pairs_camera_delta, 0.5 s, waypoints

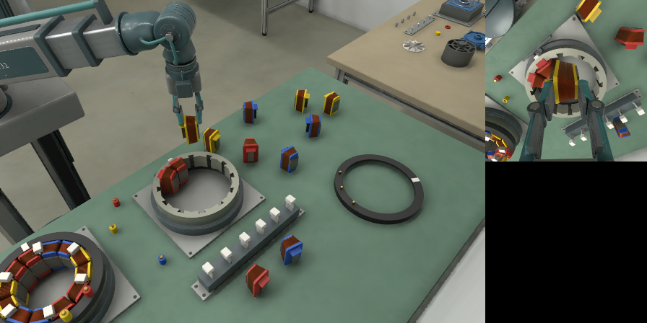R -125 -105 872, 1 68 73, 99 -11 8, 29. Base. Camera 767, -1 -69 -73

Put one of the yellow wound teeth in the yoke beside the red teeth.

position x=-60 y=+93 z=-44 rotation rx=-0.5 ry=-4.1 rz=-4.0 grip=-28 | base forward=+0 left=+0 turn_left=+0.0
